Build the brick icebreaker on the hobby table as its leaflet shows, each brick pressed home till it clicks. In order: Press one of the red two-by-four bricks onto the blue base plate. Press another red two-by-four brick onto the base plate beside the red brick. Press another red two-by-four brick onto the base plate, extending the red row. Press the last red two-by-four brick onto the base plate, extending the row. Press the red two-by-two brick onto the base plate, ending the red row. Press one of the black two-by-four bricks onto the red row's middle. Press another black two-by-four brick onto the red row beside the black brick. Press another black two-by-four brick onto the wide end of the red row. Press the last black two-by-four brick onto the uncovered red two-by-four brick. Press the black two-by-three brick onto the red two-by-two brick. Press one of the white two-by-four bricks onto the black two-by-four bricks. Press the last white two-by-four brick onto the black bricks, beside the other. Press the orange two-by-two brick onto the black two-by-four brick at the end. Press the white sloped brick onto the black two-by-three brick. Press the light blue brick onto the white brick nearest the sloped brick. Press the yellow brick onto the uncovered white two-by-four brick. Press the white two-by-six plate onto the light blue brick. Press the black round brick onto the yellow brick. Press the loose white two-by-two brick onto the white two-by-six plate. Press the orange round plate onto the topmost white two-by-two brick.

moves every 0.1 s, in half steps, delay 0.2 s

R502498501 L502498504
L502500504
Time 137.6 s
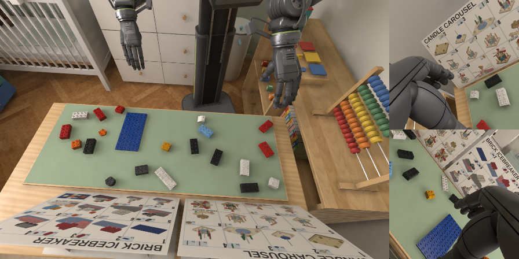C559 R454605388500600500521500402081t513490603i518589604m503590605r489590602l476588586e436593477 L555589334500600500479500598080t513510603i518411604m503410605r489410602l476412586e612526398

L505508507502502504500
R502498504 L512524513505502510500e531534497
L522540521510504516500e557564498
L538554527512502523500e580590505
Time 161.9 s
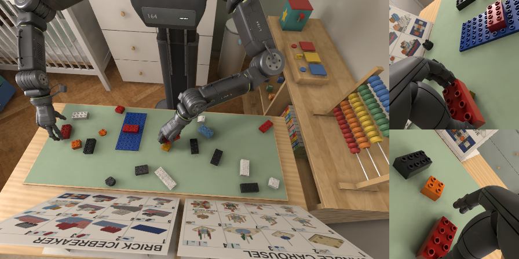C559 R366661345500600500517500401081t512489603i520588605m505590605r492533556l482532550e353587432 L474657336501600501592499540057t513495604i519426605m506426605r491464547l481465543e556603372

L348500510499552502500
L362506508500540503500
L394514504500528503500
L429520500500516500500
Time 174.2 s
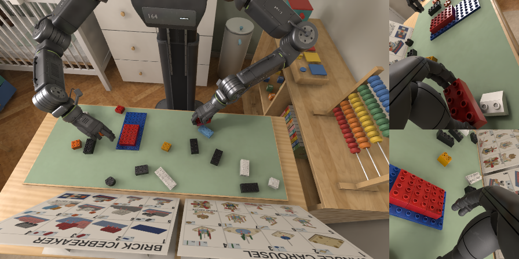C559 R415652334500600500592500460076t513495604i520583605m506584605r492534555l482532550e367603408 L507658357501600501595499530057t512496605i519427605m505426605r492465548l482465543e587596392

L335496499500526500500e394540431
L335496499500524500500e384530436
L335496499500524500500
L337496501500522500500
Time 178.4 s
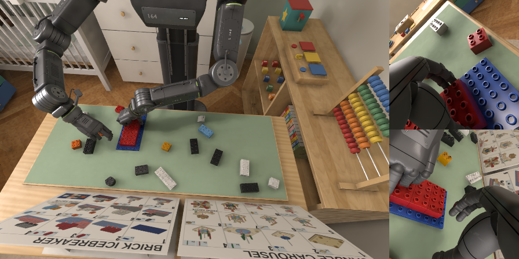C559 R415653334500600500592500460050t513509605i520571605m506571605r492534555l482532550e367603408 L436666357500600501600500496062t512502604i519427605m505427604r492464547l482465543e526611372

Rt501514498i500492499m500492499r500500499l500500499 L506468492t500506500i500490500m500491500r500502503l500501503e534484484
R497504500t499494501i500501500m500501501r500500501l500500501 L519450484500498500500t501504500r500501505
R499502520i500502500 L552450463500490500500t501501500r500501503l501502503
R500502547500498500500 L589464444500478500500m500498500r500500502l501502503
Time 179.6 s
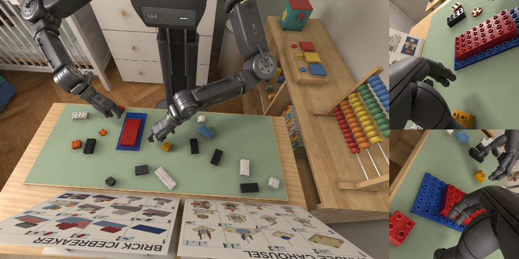C559 R417659368499600499594500466044t513511605i520568605m505568605r491534555l482533550e355591430 L479657332499600501589501546076t513505604i519416605m505416605r492466555l482468549e562605376

R497516534 L631512420498434499500e573484544
L631512420498434499500
L631512420500434497500
L630512421500436497500
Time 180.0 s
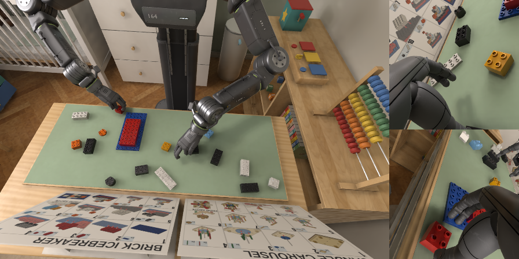C559 R417661376500600499594500467044t513511605i520568605m505568605r491534555l482533550e353588433 L499658320499600500568501573076t513505604i519416605m505416605r492466555l482467550e570604380

L633514421500438497500
L631512420498440499500
L633512421498444499500
L630512421498448499500
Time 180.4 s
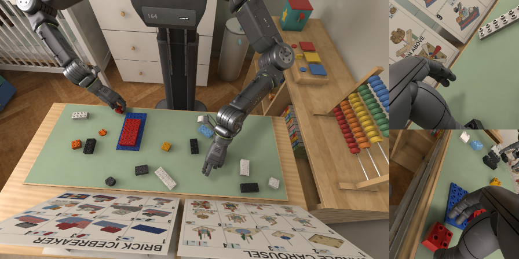C559 R417662376500600500594500467044t513511605i520568605m505568605r491534555l482533550e353587433 L525660305499600500531500595076t513505604i519416605m505416605r492466555l482467550e575603384

L624512425500454497500
L615512430500462497500e503482487
L593510443500472497500
L567508458498482499500
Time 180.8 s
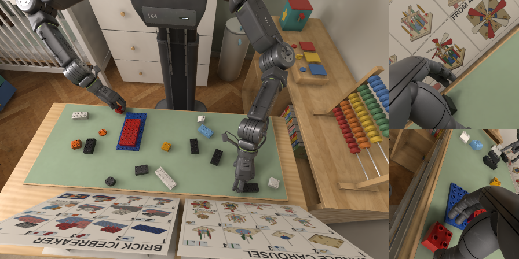C559 R418662376500600500594500467044t513511605i520568605m505568605r491534555l482533550e353587433 L545661294499600500506500600076t513505604i519416605m505416605r492466555l482467550e574602383

L536506473
L514504486500496500500
hold
hold
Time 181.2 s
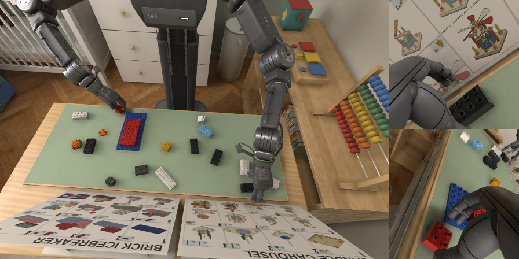C559 R418662376500600500594500467044t513511605i520568605m505568605r491534555l482533550e353587433 L557662287499600500495500600076t513505604i519416605m505416605r492466555l482467550e572600379

hold
hold
hold
L498506496
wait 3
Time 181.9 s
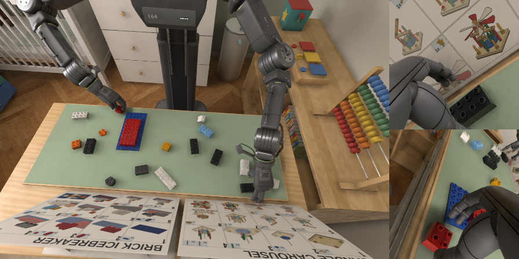C559 R417662376500600500594500467044t513511605i520568605m505568605r491534555l482533550e353587433 L557662287499600500495500600076t513505604i519416605m505416605r492466555l482467550e572600378

R496514499t500503500i500497500m500497500
R497524500t500507499m500497499l500500499
R497530500t500502500i500498500m500498500
R496530499502498501500
R494524498l501500500
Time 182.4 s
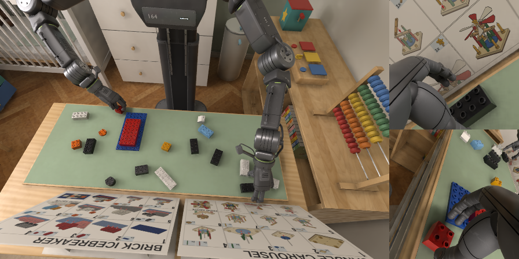C559 R418663377500600500594500467040t513513605i520566605m505566605r491534555l482533550e353588433 L557662287499600500495500600076t513505604i519416605m505416605r492466555l482467550e572600378

R495518496
hold
hold
hold
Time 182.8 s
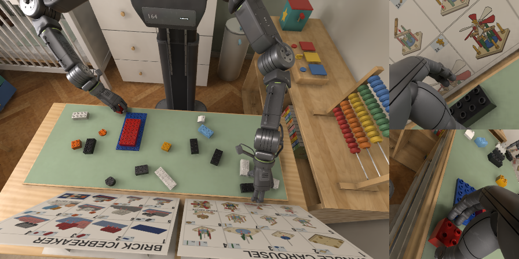C559 R418667377499600500595501468039t512513605i520565605m505565605r491534555l482533550e354591433 L557662287499600500495500600076t513505604i519416605m505416605r492466555l482467550e572600378

Rt500503500i500497500m500497500
R494506498t500509500i500492500m500491500
Rt500503500i500498500m500498500
Rt501512497i500494499m500494498r500500499l500500499
Rt500505499i500497500m500497499r500499500l500499500
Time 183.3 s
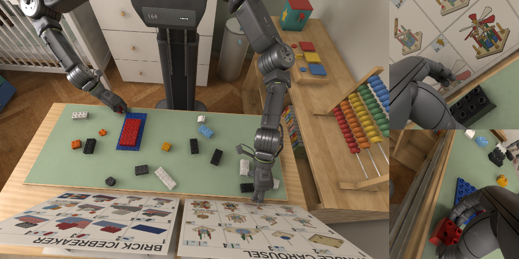C559 R418667377499600500595501467030t512518605i520561605m505560606r491534555l482533550e354591433 L557662287499600500495500600076t513505604i519416605m505416605r492466555l482467550e572600378

Rt501514497i499492499m500491498r500500498l500500499
Rt502523493i499487497m500487496r500500497l500500498
R497502497t503528491i498485496m499486495l501500498
R502484494t503528490m499486495r500500498l501500498
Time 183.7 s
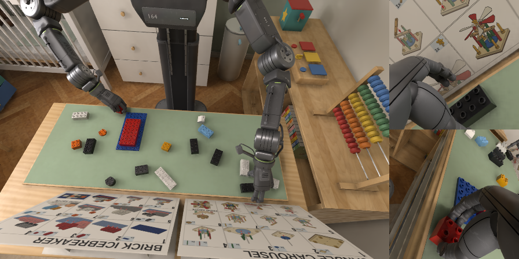C559 R418667377499600500595501467027t513520604i520559606m505559605r492534554l482533549e354591433 L557662287499600500495500600076t513505604i519416605m505416605r492466555l482467550e572600378

R513466488501496498500r500500498l501500498
R538456474501482498500r500500498
R564456462501468498500i499485496r500500498l500500498
R579466454500460500500
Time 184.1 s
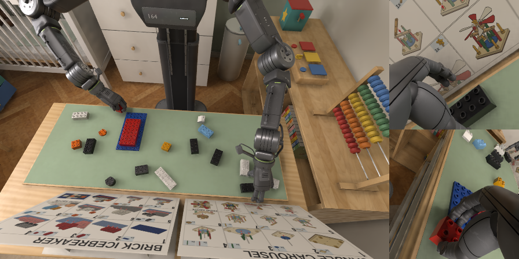C559 R421662375500600500596500470026t513520604i519559605m505559605r492534551l483533546e354591432 L557662287499600500495500600076t513505604i519416605m505416605r492466555l482467550e572600378

R580476455500460500500t502527490r500500498l500500498
R562494464500470500500
R542506475 L497502497
R519512487500492500500
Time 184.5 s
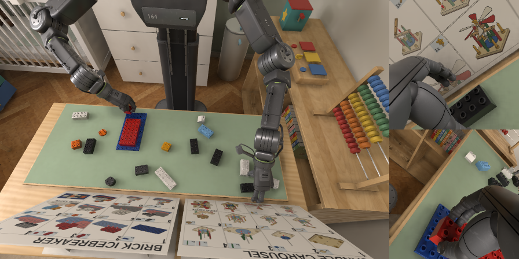C559 R434657368500600500600501493026t513521604i519559605m505559605r492533549l482533544e362603421 L557662287499600500495500600076t513505604i519416605m505416605r492466555l482467550e572600378

Rr500501499l500501499
R500506497
hold
hold
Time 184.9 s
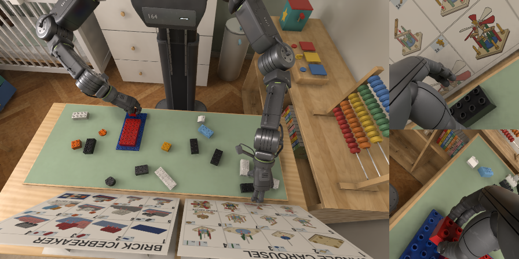C559 R437658367499600500600501496026t513521604i519559605m505559605r492534548l482534543e364605418 L557662287499600500495500600076t513505604i519416605m505416605r492466555l482467550e572600378

R497528495501498498500
R496546492503496497500t502527490r500501499l500501500
R495548490
R493530489
R492516491
